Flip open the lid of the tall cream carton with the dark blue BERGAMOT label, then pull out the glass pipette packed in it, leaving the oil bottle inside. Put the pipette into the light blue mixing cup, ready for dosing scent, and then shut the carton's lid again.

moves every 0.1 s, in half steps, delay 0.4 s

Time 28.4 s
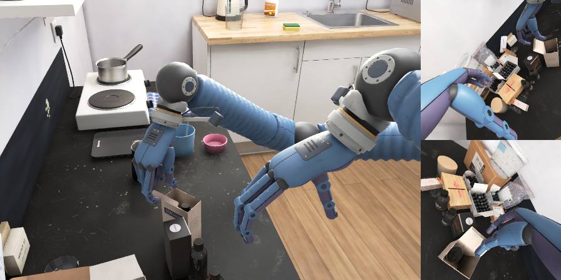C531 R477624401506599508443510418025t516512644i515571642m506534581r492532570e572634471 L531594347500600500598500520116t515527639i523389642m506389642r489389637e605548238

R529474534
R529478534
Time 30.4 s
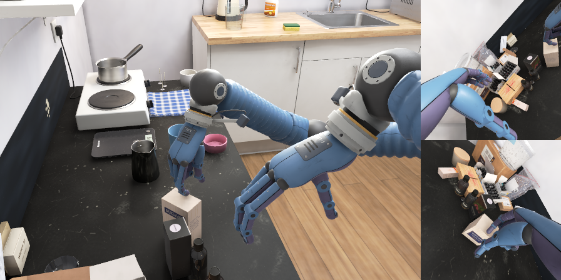C531 R492634419506599508441510420025t516512644i515571642m506534581r492532570e587643491 L531594347500600500598500520116t515527639i523389642m506389642r489389637e605548238

R510452504495510506500t499492499i500509501
R519434509492512509500t498489498i500510500
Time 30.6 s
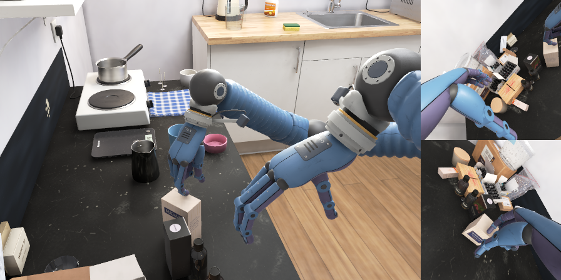C531 R492634419506599508441510420025t516512644i515571642m506534581r492532570e587643491 L531594347500600500598500520116t515527639i523389642m506389642r489389637e605549238

R529428512489514509500t498488498i500510500m500501499
R539430519489516509500t499490499e522488535
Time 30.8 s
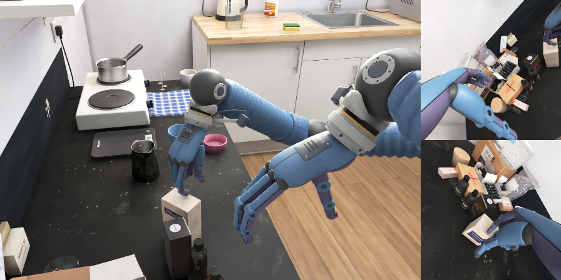C531 R492633419505600508440509421027t516512644i515573642m506533581r492532570e587643491 L531594347500600500598500520116t515527639i523389642m506389642r489389637e605549238

R547438523489514509500t499494499
R550448525491514508500
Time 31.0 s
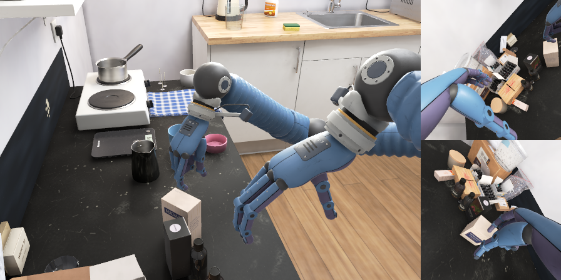C531 R493628419503600506437506422033t516507644i515578643m507534581r492532570e587642492 L531594347500600500598500520116t515527639i523389642m506389642r489389637e605549238

R547456523491512508500
R541466520492510506500
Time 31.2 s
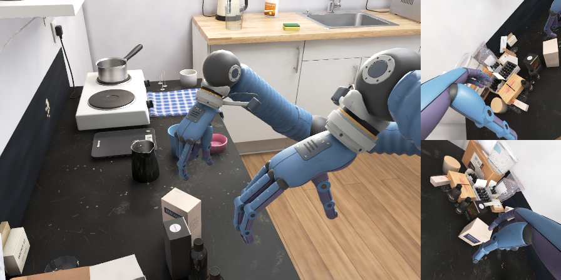C531 R496621421500600501433501426044t515501643i515584642m507534581r492532570e588641494 L531594347500600500598500520116t515527639i523389642m506389642r489389637e605548238

R533476513495506503500
R519486506499504502500
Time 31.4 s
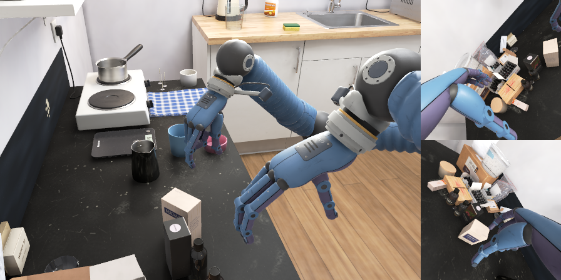C531 R501615423496600498429496429049t515497642i515586642m507534580r492532570e592639499 L531594347500600500598500520116t515527639i523389642m506389642r489389637e605549238

hold
R501496498500500500500
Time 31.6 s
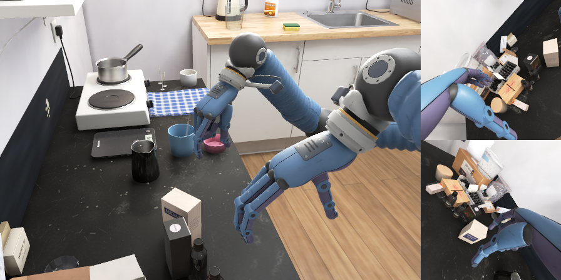C531 R505611426493600495426491433049t515497642i515586642m507534580r492532570e595639503 L531594347500600500598500520116t515527639i523389642m506389642r489389637e605549238

hold
hold
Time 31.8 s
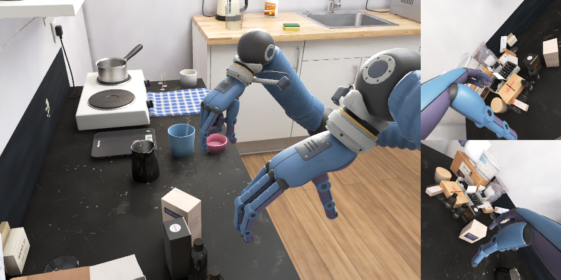C531 R509609427492599493425489435049t515497642i515586642m507534580r492532570e598639507 L531594347500600500598500520116t515527639i523389642m506389642r489389637e605549237

hold
hold
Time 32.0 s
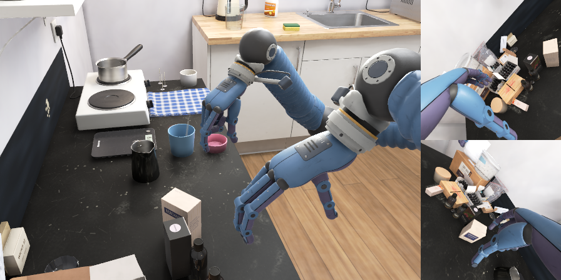C531 R508609427492599493425490435049t515497642i515586642m507534580r492532570e598639507 L531594347500600500598500520116t515527639i523389642m506389642r489389637e605549237

hold
hold
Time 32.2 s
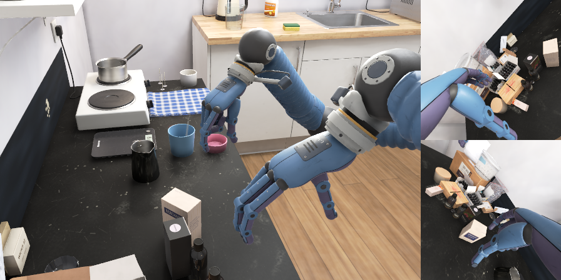C531 R508609427492599493425489435049t515497642i515586642m507534580r492532570e598639507 L531594347500600500598500520116t515527639i523389642m506389642r489389637e605549238

hold
hold
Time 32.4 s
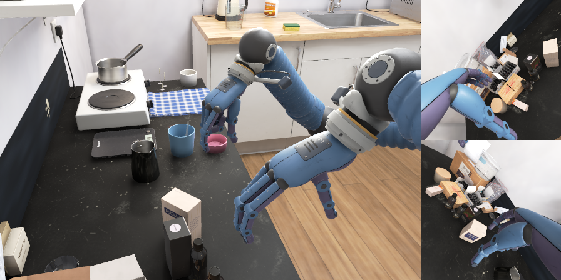C531 R508609427492599493425489435049t515497642i515586642m507534580r492532570e598639507 L531594347500600500598500520116t515527639i523389642m506389642r489389637e605549238

hold
hold
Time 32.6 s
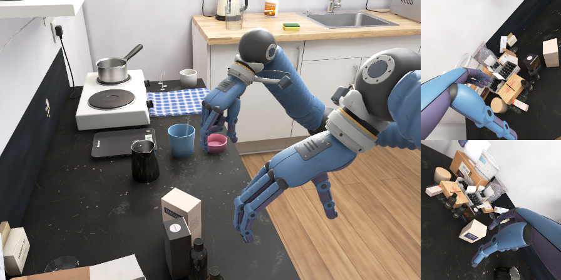C531 R508609427492599493425490435049t515497642i515586642m507534580r492532570e598639507 L531594347500600500598500520116t515527639i523389642m506389642r489389637e605549238

hold
hold
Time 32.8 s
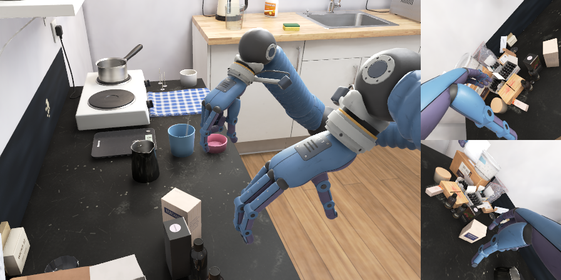C531 R508609427492599493425490435049t515497642i515586642m507534580r492532570e598639507 L531594347500600500598500520116t515527639i523389642m506389642r489389637e605549238

done
